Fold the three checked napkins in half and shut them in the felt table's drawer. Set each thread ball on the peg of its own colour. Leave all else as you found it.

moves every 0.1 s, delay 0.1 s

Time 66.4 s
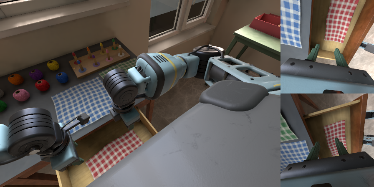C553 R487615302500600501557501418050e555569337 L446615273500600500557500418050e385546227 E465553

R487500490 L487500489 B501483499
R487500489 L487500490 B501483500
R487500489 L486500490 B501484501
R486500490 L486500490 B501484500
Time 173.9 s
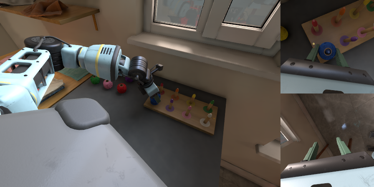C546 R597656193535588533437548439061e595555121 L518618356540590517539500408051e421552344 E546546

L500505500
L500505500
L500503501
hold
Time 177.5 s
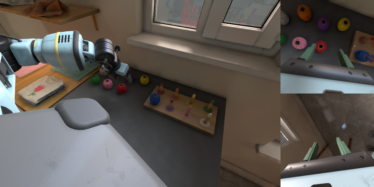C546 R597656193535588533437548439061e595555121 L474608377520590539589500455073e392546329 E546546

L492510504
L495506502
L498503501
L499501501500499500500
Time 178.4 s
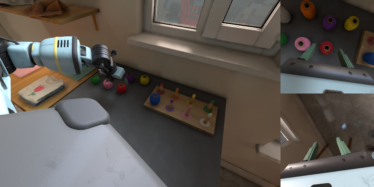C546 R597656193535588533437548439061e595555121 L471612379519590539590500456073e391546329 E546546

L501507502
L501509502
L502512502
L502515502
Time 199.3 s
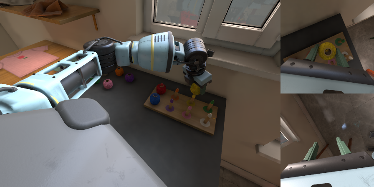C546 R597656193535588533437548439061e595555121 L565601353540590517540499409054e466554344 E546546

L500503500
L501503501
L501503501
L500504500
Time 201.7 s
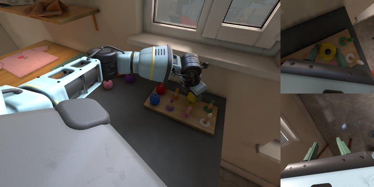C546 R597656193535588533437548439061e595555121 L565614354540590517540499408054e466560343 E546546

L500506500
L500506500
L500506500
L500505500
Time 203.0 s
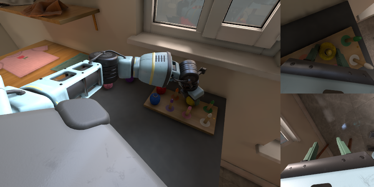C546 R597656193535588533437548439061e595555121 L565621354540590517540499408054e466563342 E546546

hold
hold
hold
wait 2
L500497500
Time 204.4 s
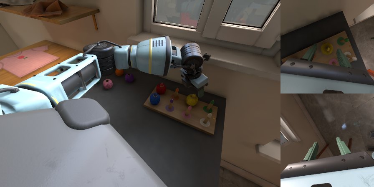C546 R597656193535588533437548439061e595555121 L562602355540590517540500409068e463555344 E546546

L477492514500493500500
L473499516500492500500
L470501516500491500500
L470503517500490500500
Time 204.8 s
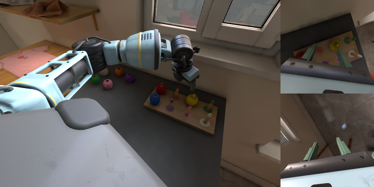C546 R597656193535588533437548439061e595555121 L550600362538590522551500414068e453555346 E546546

L471503517500491500500e476496502
L471502517500491500500
L470501517500491501500
L470503517500491501500
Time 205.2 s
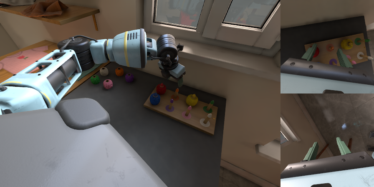C546 R597657193535588533437548439061e595555121 L537602369534590527563500422068e442554347 E546546

L471502517500490500500
L470502517500490500500
L470502516500491500503
L471503516500491500500
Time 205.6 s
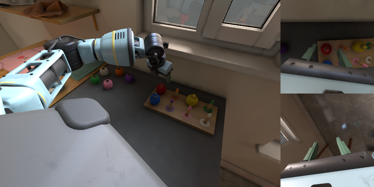C546 R597657193535588533437548439061e595555121 L524602377530590532573500432070e432554346 E546546

L471502517500491500500
L470502517500491500500
L470502517500491501500
L471502517500491501500
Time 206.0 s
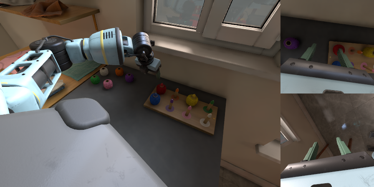C546 R597657193535588533437548439061e595555121 L510603384525590536582500443071e423553344 E546546

L471502517500490500500
L470503516500490500500e482494495
L470503516500491500500
L470502516500491500500
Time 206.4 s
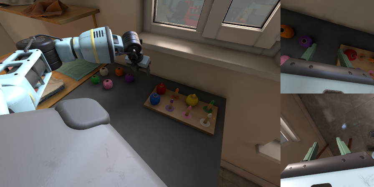C546 R597656193535588533437548439061e595555121 L497604392519590539590500456071e415551342 E546546

L471503516500491500500
L472507516500494500500
L474512515500497500500
L479513512
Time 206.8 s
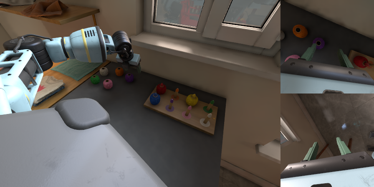C546 R597656193535588533437548439061e595555121 L485607399516590541593500464071e409551340 E546546

L484511509
L490508505
L494505503
L497502502
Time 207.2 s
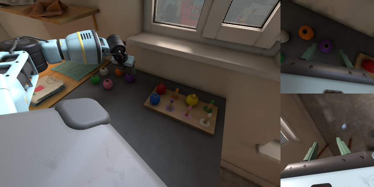C546 R597656193535588533437548439061e595555121 L480611401516590541593500464071e407551339 E546546

hold
hold
L500500499
hold
L500501500
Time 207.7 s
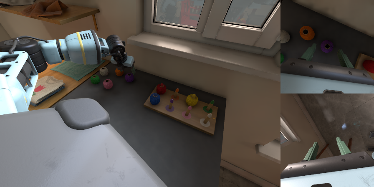C546 R597656193535588533437548439061e595555121 L479611402516590541593500464071e407551338 E546546

L501503501
L501506502
L501508503
L502510504500499500500
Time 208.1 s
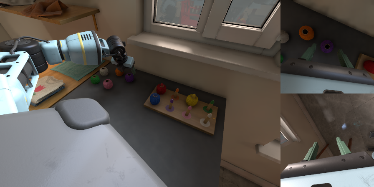C546 R597656193535588533437548439061e595555121 L480613402515590541593500464071e408552339 E546546

L503512505
L503513505
L502513504500500500497
L501514502
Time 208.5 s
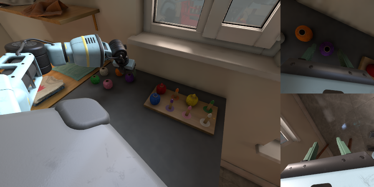C546 R597656193535588533437548439061e595555121 L481618404515590541594500465069e410554340 E546546

L500513502
L500511501
L500509500
L500506500
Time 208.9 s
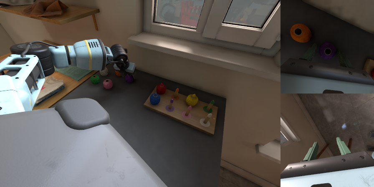C546 R597656193535588533437548439061e595555121 L481624405515590541594500465068e411556340 E546546

L500504500
hold
hold
hold
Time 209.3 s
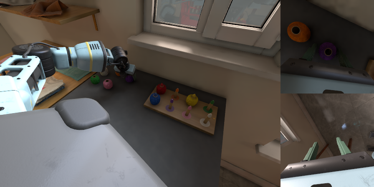C546 R597656193535588533437548439061e595555121 L481625405515590541594500465068e412556340 E546546

L500500500500500500497
hold
L500500500500500500497
hold
L500500500500500500497
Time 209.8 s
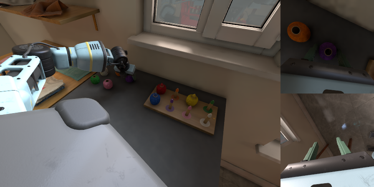C546 R597656193535588533437548439061e595555121 L481625405515590541594500465062e412556340 E546546

hold
L500500500500500500497
hold
L500500500500500500497
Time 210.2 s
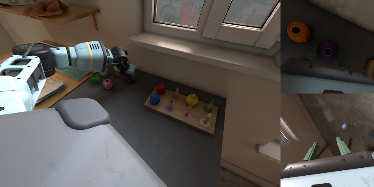C546 R597656193535588533437548439061e595555121 L481625405515590541594500465056e412556340 E546546

hold
L500500500500500500497
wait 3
L500497499
L499494498
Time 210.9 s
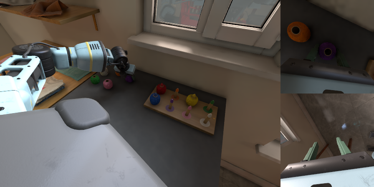C546 R597656193535588533437548439061e595555121 L481625405515590541594500465054e411556340 E546546

L498488497
L498483496
L498477494
L499473491
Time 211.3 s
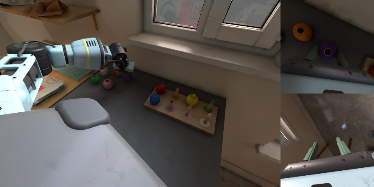C546 R597656193535588533437548439061e595555121 L480617403515590541594500465054e409553339 E546546

L500472489
L502472488
L502472487
L504473487500501500500e496489499
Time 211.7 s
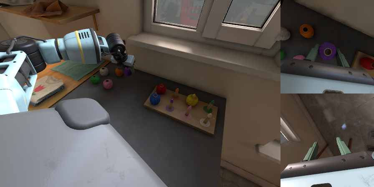C546 R597656193535588533437548439061e595555121 L481605397515590541594500465054e405550338 E546546

L509481485500503501500e499493500
L515488483500506500500e504499502
L520496481499508500500e506501503
L523499480500510500500e508500504
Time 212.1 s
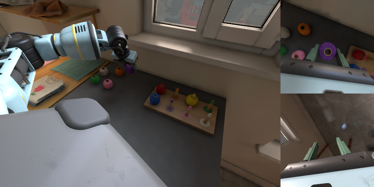C546 R597656193535588533437548439061e595555121 L487599390518590539591500458054e406548338 E546546

L525500479500511500500
L524500479500511500500
L524500479500510500500
L524500479500510500500
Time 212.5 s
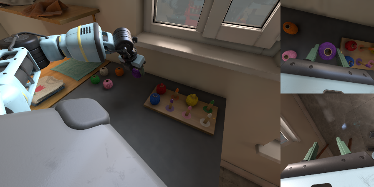C546 R597656193535588533437548439061e595555121 L497599381524590536583500444054e410549340 E546546

L524500479500511500500
L524500479500511500500
L524500479500511500500
L524500479499510499500
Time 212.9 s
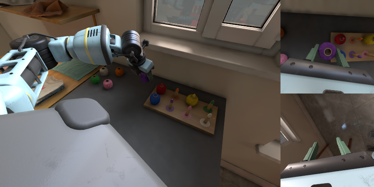C546 R597656193535588533437548439061e595555121 L508599371530590532572501431054e416551342 E546546

L523500478499510499500
L523500478500511500500e517499505
L524500479500511500500
L524499479500510500500
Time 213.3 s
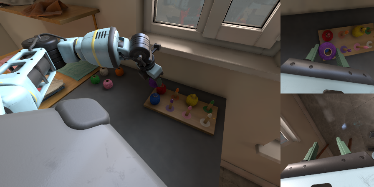C546 R597656193535588533437548439061e595555121 L519599362535590526560500420054e423551344 E546546

L523500479500510500500
L523500479500511500500
L524501479500510500500
L523501480500509500500
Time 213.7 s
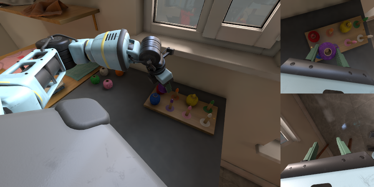C546 R597656193535588533437548439061e595555121 L529599352538590520547500411054e432553346 E546546

L519502483500507499500
L514504487500504499500
L509504492
L505503495
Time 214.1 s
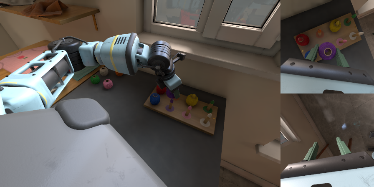C546 R597656193535588533437548439061e595555121 L536600346540590518540500408054e438555347 E546546

hold
hold
L500500500
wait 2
L500501500
L501502500
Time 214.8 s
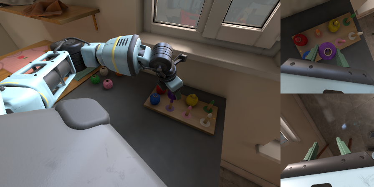C546 R597656193535588533437548439061e595555121 L536601346540590518540500409054e438555346 E546546

L501503500
L500503500
L500504500
L500505500
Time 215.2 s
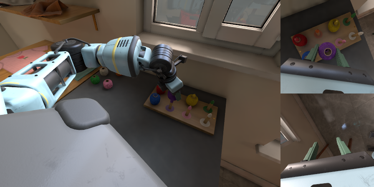C546 R597656193535588533437548439061e595555121 L537602346540590518540500409054e439556346 E546546

L500506500
L500506500
L500506500
L500505500
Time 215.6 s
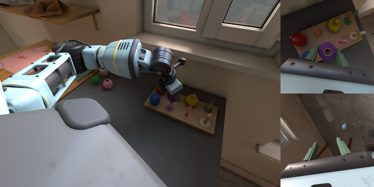C546 R597656193535588533437548439061e595555121 L537605346540590518540500409054e439557346 E546546

L500505500
L500505500
L500506500
L499506500
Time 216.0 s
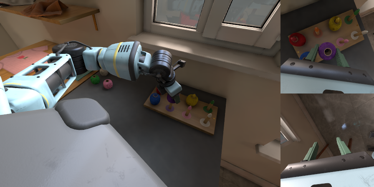C546 R597656193535588533437548439061e595555121 L537607345540590518540500408054e439558346 E546546

L499507500
L500505500
L501505500
L500505500
